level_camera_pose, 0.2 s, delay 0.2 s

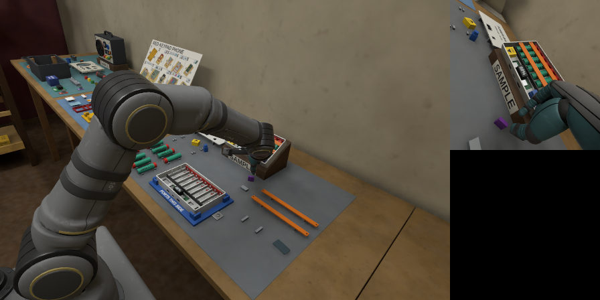R 114 453 652, 3 99 13, 24 -14 96, 7, tips 12 25 104, 13 53 105, 5 37 63. Base. Camera 508, 3 52 86, 100 -6 0
R529613413503599513524486596007t500500500i500500500m500500500 B500500500

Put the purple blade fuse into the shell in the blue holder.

R527619415503599513524486596007m500500499
